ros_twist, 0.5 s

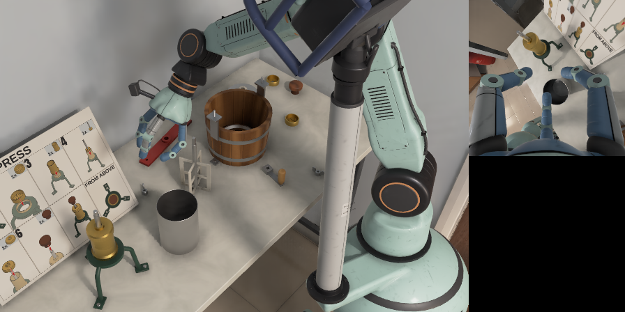R 300 446 307, -18 58 -79, 60 -58 -56, 53, tips 0 -35 146, 30 17 146, -29 17 146. Base. Camera -568 685 1205, 62 -32 -72, -44 -90 2

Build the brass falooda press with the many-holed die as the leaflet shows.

twist: {linear: {x: 0.117, y: -0.258, z: -0.023}, angular: {x: 0.57, y: -0.29, z: -0.18}}
gripper: {position: 0.057}
thumb: {thumb_x: 0.000, thumb_y: 0.000, thumb_z: 0.000}
index: {index_x: 0.000, index_y: 0.000, index_z: 0.000}
middle: {middle_x: 0.000, middle_y: 0.000, middle_z: 0.000}
cmd_vel: {linear: {x: 0.000, y: 0.000}, angular: {z: 0.000}}
